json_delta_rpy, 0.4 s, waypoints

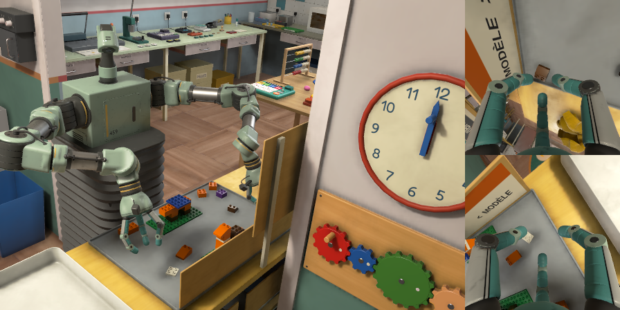R 568 -275 934, 48 -6 -88, -80 -45 -40, 59, tips 0 -37 147, 33 19 147, -33 19 147. L 636 230 885, 40 17 -90, -75 -51 -42, 35, tips 0 26 147, 23 -13 147, -21 -12 147. Base. Camera 1359 -930 1723, -55 71 -44, 76 64 8

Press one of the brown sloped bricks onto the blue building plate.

{"right": {"position": {"x": 0.0, "y": -0.2, "z": -0.1}, "grip": 0.41, "thumb": {"thumb_x": 0.0, "thumb_y": 0.0, "thumb_z": -0.1}, "index": {"index_x": -0.3, "index_y": -0.3, "index_z": -0.1}, "middle": {"middle_x": 0.1, "middle_y": 0.4, "middle_z": 0.5}}, "left": {"position": {"x": 29.2, "y": 27.6, "z": -9.2}, "rotation": {"roll": 4.4, "pitch": -1.1, "yaw": -4.4}, "grip": 0.13, "thumb": {"thumb_x": 0.0, "thumb_y": -9.8, "thumb_z": 0.0}, "index": {"index_x": -7.8, "index_y": 4.6, "index_z": 0.1}, "middle": {"middle_x": 6.2, "middle_y": 4.2, "middle_z": 0.0}}}
